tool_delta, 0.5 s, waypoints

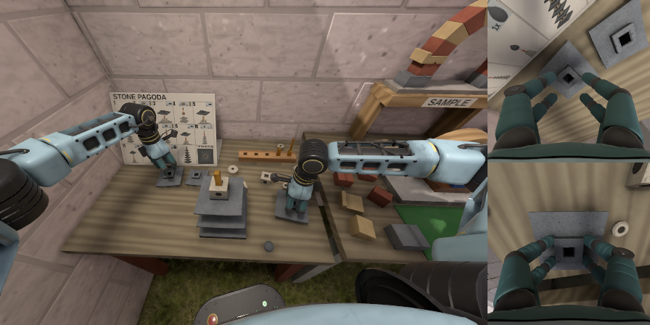R 169 502 278, 0 100 0, 23 0 97, 38, tips 18 -27 130, 19 27 131, -19 27 131, -19 -27 131. L -302 473 416, 0 100 0, 77 0 -64, 36, tips 19 26 131, 19 -26 131, -19 -26 131, -19 26 131. Base. Camera 1250, 0 74 68, 100 0 0

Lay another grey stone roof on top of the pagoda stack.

R582469315499501492485t500522492i500466485m500466485r500532486 L499500500500500500501t500500500r500500500 B500500500
